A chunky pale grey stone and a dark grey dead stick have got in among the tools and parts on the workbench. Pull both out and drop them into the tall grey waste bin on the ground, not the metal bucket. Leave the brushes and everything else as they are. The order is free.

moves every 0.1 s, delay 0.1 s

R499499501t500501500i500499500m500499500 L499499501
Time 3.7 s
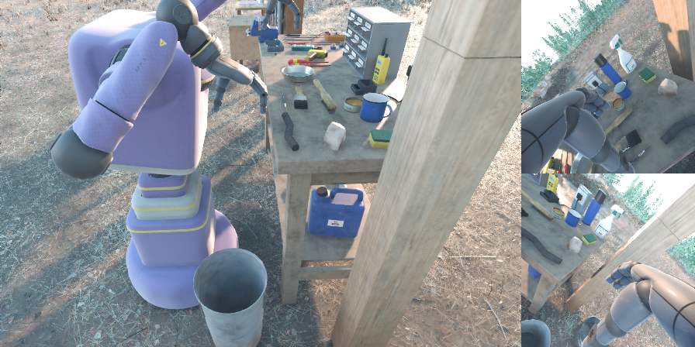C538 R491571395500600500600500504083t517489604i526592607m507592607e423574356 L518552502501600499400501495083t517511604i526408607m507408607e481526575

R499506501501499498500t500511501i500488500m500488500 L499498501
R499519501503499494500 L498497501
R501532501506498490500t500515501i500489500m500489500 L498495501
R504541501507497487500t500511500i500489500m500489500 L498493501
R509543502508497486500t500507501i500496500m500498500 L499493501
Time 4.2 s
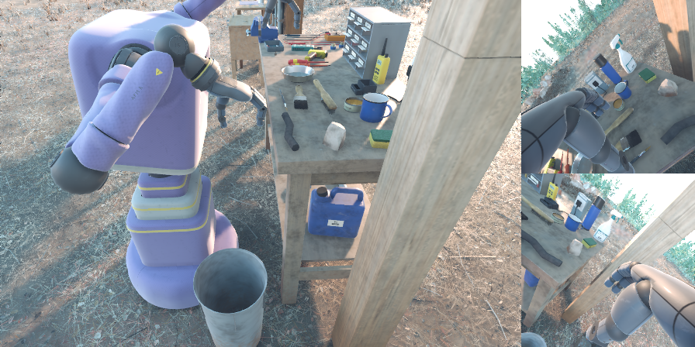C538 R492582395510599506599489506062t517502606i526580607m507580607e417585358 L518551502501600499400501495083t517511604i526408607m507408607e481526574

R513541504509497485500t501517499i500488499m500493500 L499493501
R518537508509498485500t500504500i500498500m500499500e477535522 L499493502
R523533513509500485500t501514498i500489498m500494499 L499493502
R528527520508501487500t500494500i500499500m500499500 L499493501
R532520527507502490500 L499493501
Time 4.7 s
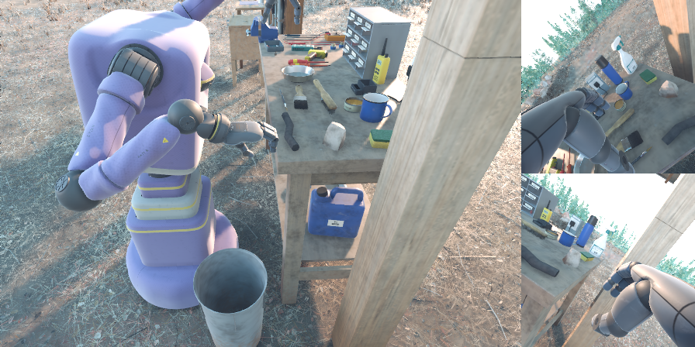C538 R505605401538589524591460505037t517517605i526570606m507570606e404610371 L518548502500600499400500495083t517511604i526408607m507408607e480524574

R532514534505503495500i500502500m500502500e531513503 L499493501
R529507539503504499500e543511502 L498493501
R524502542501505502500i500501500m500501500e550508502 L498493501
R518500543499505505500e554507505 L499494501
R514499542498505507500e557507512 L499494501
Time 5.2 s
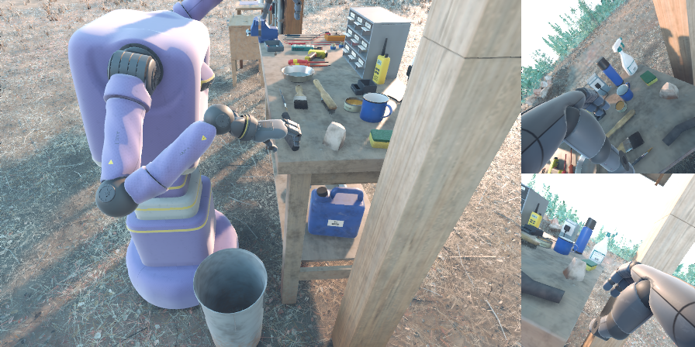C538 R521609422541588525591459496047t517509606i526572606m507572606e427615373 L518544502501600499400501495083t517511604i526408607m507408607e480523573

R511499541498505509500e558514523 L498494501
R508498541498505510500e559515533 L498494501
R506498545497505511500 L499494502
R505498549495505513500 L499493502e496494500
R503499549495505514500 L498494501e494492500
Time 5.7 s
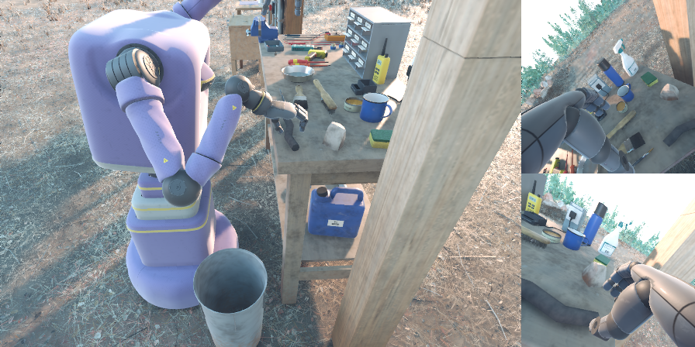C538 R525610446524596516597478488048t517508606i526572606m507572606e460620392 L519542502500600500400500495083t517511604i526408607m507408607e478521572

R500499545495505513500 L498494501e494492499
R498499536496504511500e536491538 L499495501
R498498527497502508500e529476511 L499495501
R498499515498501505500e519475495 L498497500
Re507487494
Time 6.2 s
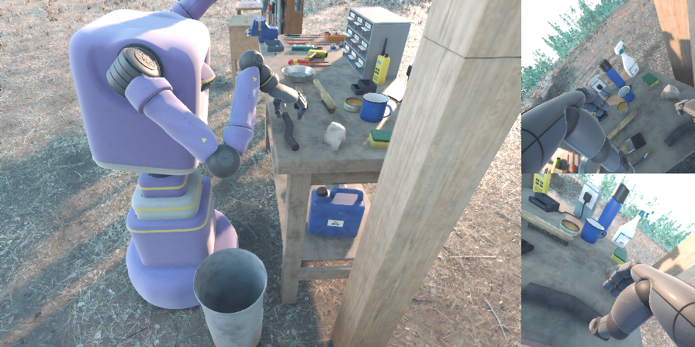C538 R525610463508599508598494482048t517508606i526572606m507572606e479612405 L518540502501600499400501495083t517511604i526408607m507408607e476518572

R499499500501500501500
R499499500
hold
hold
L498498500
R498498500 L497497501
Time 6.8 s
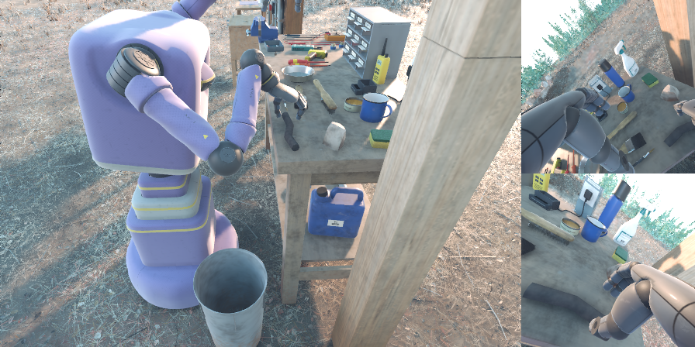C538 R525610463507599509598495482048t517508606i526572606m507572606e479612405 L518540502501600499400501495083t517511604i526408607m507408607e476518572

hold
hold
R499498501
hold
R499503501
R500515502 L499499500
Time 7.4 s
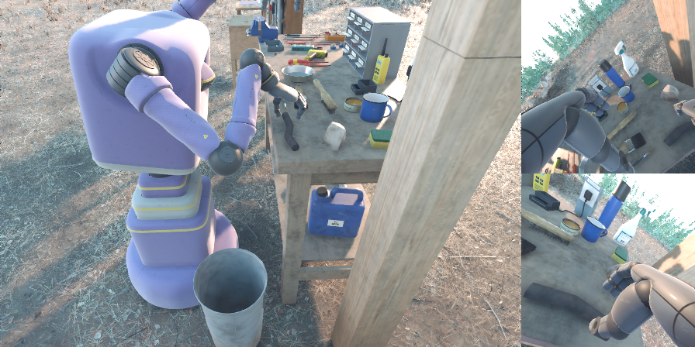C538 R525610464507599509598495482048t517508606i526572606m507572606e479612405 L518539502501600499400501495083t517511604i526408607m507408607e476518572

R501524502
R501525503
R501522503t500510500i500491500m500491500
R501517502t500506500i500496500m500498500
R500510501500499500500t500502500i500498500m500498500
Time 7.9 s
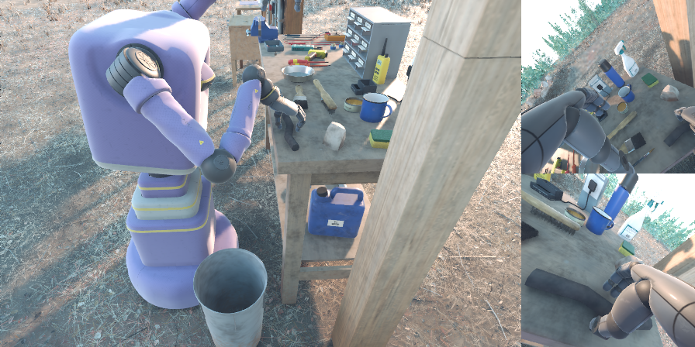C538 R526623465507599509598495482037t517514606i526567607m507567607e473617403 L518539502501600499400501495083t517511604i526408607m507408607e476518572

R499504501t500504500i500495500m500495500
R499500501i500495500m500495500
Ri500495500m500495500
Rt500504500i500495500m500495500
Rt499504500i500495500m500495500
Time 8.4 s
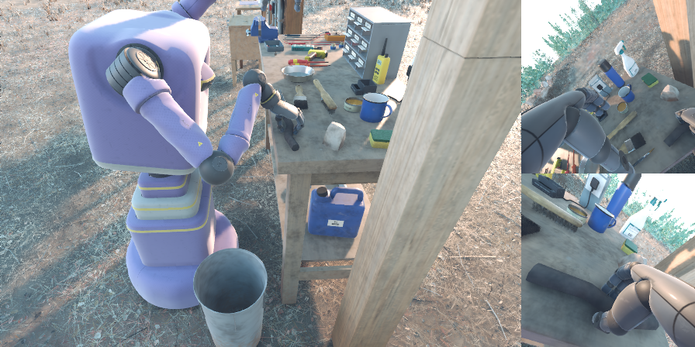C538 R526624465506599509598495483029t517518606i526562607m507562607e472618403 L518539502501600499400501495083t517511604i526408607m507408607e476518572

Rt499504500i500495500m500495500
Rt500505500i500495500m500495500
Rt500504499i500497499m500498499
Rt502517495i500489496m500494498
Rt503529489i500482492m500490496
Rt504533486i500478490m500488496
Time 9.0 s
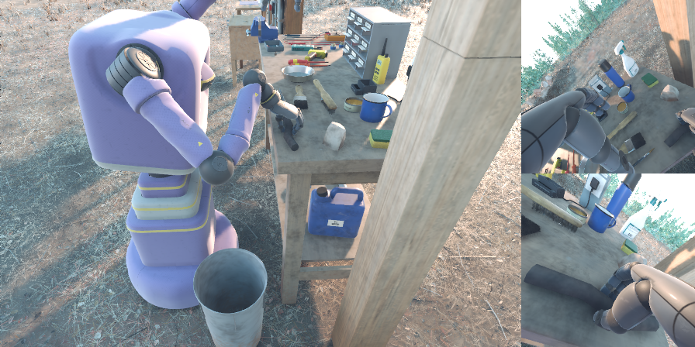C538 R526624465506599509598495483022t517521606i526558607m507558607e473618403 L518539502501600499400501495083t517511604i526408607m507408607e476518572

R499496500i500478489m500488495
R499488500t503532486i500477489m500486495
R499478501
R499468501
R499462501e520480505
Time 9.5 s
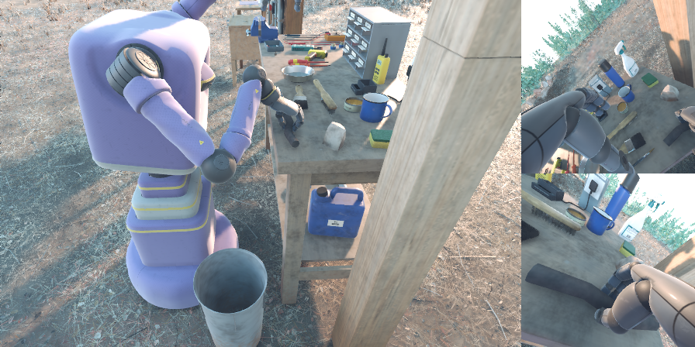C538 R526620465506599509598495483019t517523605i526558606m507558606e475616404 L518539502501600499400501495083t517511604i526408607m507408607e476518572

R499462501e522472499
R499470500e518470494
R499484500e509482495
hold
hold
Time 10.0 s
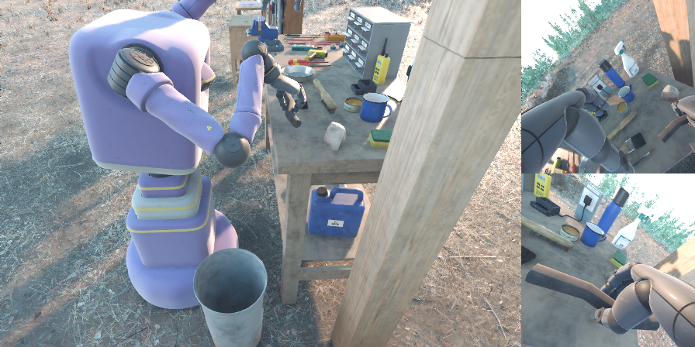C538 R526604465507599509598495483019t517523605i526558606m507558606e484604404 L518539502501600499400501495083t517511604i526408607m507408607e476518572

hold
hold
R495499487504501501500e492498482
R491498472509501502500
R488498458513502504500
R486499450515502505500
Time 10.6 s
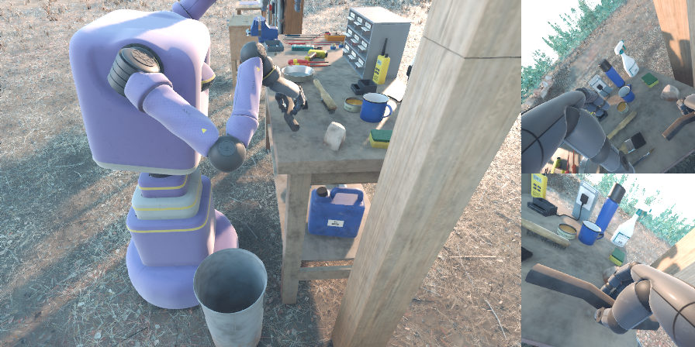C538 R524604457504598518598499482019t517523605i526558606m507558606e475605391 L518539502501600499400500495083t517511604i526408607m507408607e476518572

R485501447516502506500
R485502449516502506500
R485503454515503505500
R486505459513502504500
R487507462513502504500e453504486
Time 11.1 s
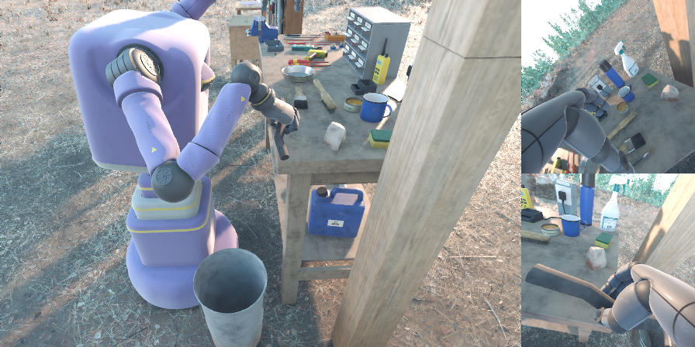C538 R517606432496590544597514479019t517523605i526558606m507558606e451604372 L518539502501600499400501495083t517511604i526408607m507408607e476518572

R486511464513502504500e458517499
R484516463513502504500e461522506
R482521462513502504500
R480527462513502504500
R479534467509502502500
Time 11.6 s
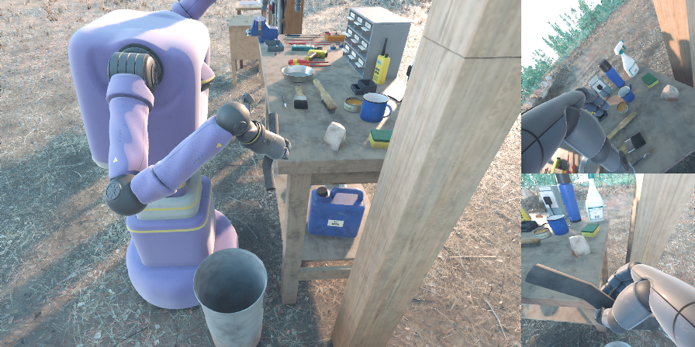C538 R508614412491575565595527482019t517523605i526558606m507558606e426612370 L518539502500600499400500495083t517511604i526408607m507408607e476518572

R478539473504502499500
R479542480501501497500
R480544485501501497500
R481547490501501497500
R481548494501501497500
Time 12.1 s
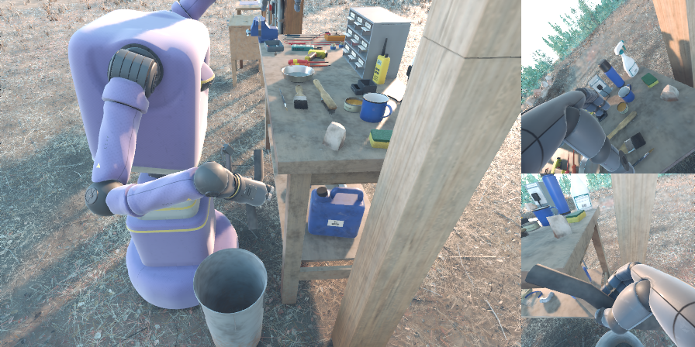C538 R497636398495568573595527482019t517523605i526558606m507558606e407623382 L518539502501600499400501495083t517511604i526408607m507408607e476518572

R482549499501501497500
R483549502501501497500
R484549503501500498500
R484549504501500498500
R484549504501501497500
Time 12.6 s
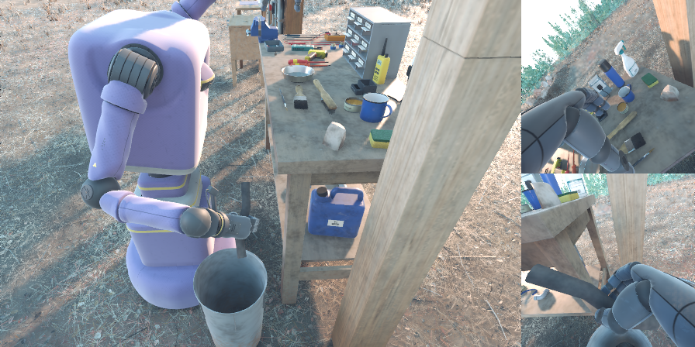C538 R488664397499566575596523481019t517523605i526558606m507558606e397630395 L518539502501600499400501495083t517511604i526408607m507408607e476518572

R484549504501501497500
R484549504501501497500
R484548504501501497500
R485545504501501497500
R487540504501501498500
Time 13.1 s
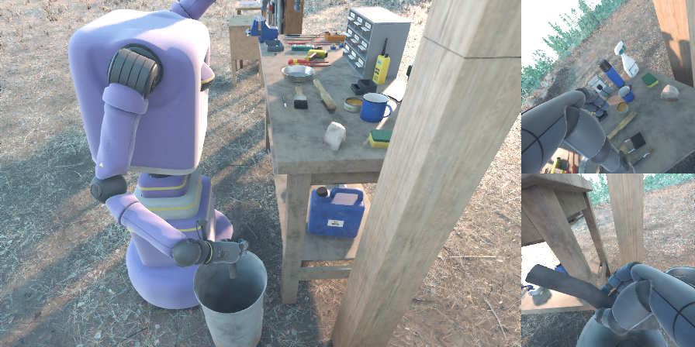C538 R479694399504563578596517480019t517523605i526558606m507558606e398636406 L518539502501600499400501495083t517511604i526408607m507408607e476518572

R489533503501501498500
R491526502
R493518501
R496511501500500499500t503526490i500481491m500489496
R498504501t501510498i500492498m500496499
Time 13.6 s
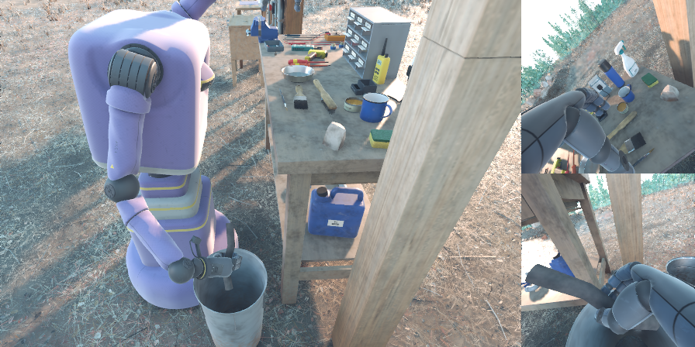C538 R474709401507561579597515480019t517523605i526558606m507558606e403639408 L518539502501600499400501495083t517511604i526408607m507408607e476518572

Rt500499500i500501500m500501500
Rt500497500i500503500m500503500
Rt500496500i500505500m500505500
Rt500492500i500508500m500508500
R499499500t500494500i500506500m500506500
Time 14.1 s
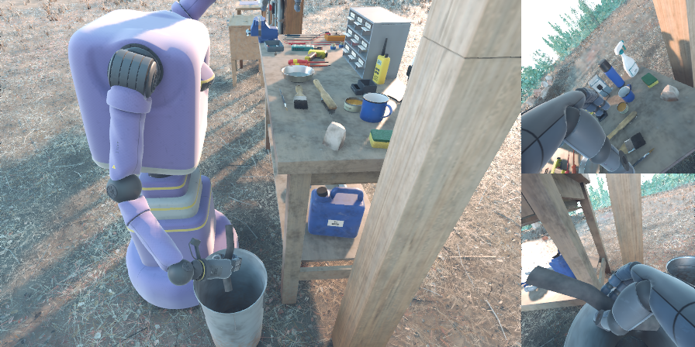C538 R474711401507561579597514480026t517519605i526561607m507561607e404639409 L518539502501600499400501495083t517511604i526408607m507408607e476518572

Ri500503500m500503500
Rt500499500
hold
Rt500501500
hold
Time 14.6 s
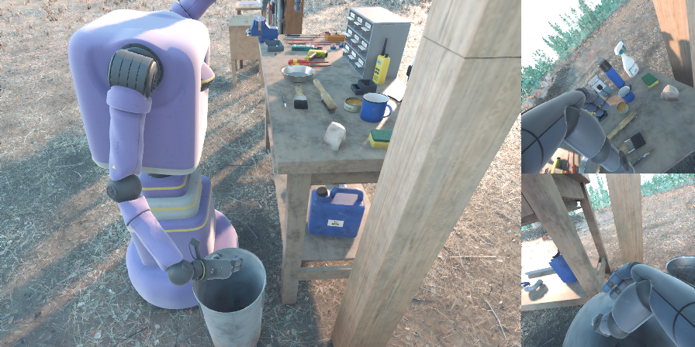C538 R474711401507561579597515480037t516514606i526566607m507566607e404639409 L518539502501600499400501495083t517511604i526408607m507408607e476518572

hold
hold
hold
R505486501498498500500t500494500i500506500m500506500
R511472502496497500500t500482500i500517500m500517500
R515461503494495500500t500475499i500525500m500523500
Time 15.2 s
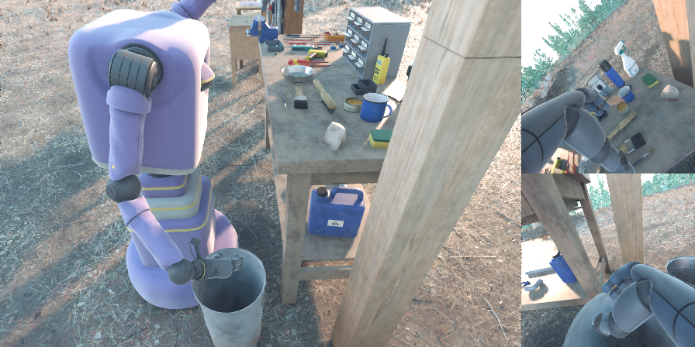C538 R476707401506563577597514481041t516512606i526569607m507569607e402638408 L518539502501600500400501495083t517511604i526408607m507408607e476518572

R518454504493494500500m500519499
R520450504493494499500m500512499e493493489
R520449504493494499500e498494487
R519450504493494500500e503493483
R520450504493494500500e508493480
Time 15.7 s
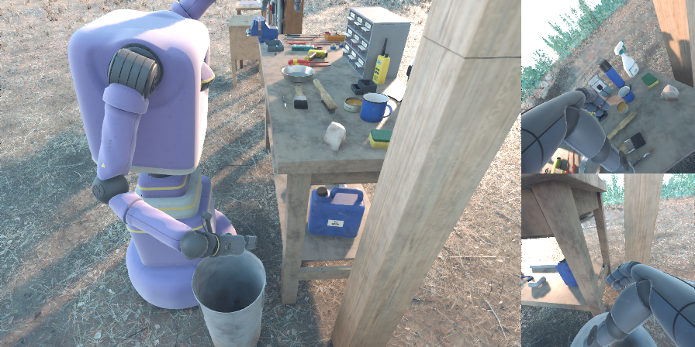C538 R486682402498573568599512490083t516489604i526592607m507592607e398634401 L518539502501600500400501495083t517511604i526408607m507408607e476518572

R520450503493494499500e513492479
R519450504493493499500e517492477
R519450504493493500500e521491476
R519451504493494500500
R520450504493494500500
